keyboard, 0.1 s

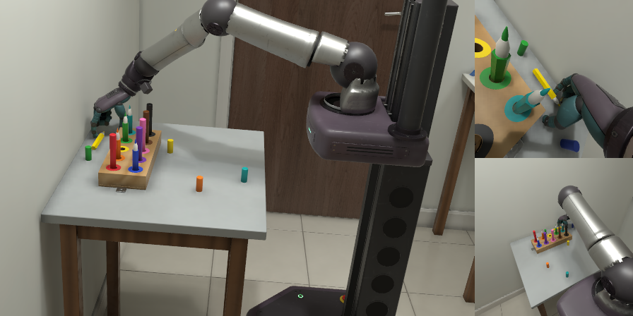R -321 774 1707, -3 100 0, -93 -3 -37, 37, tips 15 11 124, 15 83 125, 7 43 74, -10 40 66, -21 39 59. Base. Camera 790, 3 44 90, 100 -8 0

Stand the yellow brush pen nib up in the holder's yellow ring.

> a1 r4 x8 thumb 0 7 0 index 0 -6 0
